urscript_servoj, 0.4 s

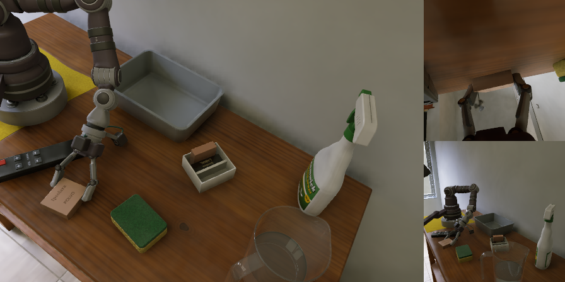R joints 3 77 -41 102 9 19 -78, 115 -276 17, -42 -64 -64, 84 -55 0, 59. Camera 250 -643 593, 23 61 -76, 97 -20 13
servoj([0.0499, 1.3523, -0.7149, 1.7813, 0.1526, 0.3356, -1.3574])
rq_move(91)

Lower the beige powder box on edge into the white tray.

servoj([0.0045, 1.2504, -0.7568, 1.8535, 0.1487, 0.3614, -1.4065])
rq_move(101)
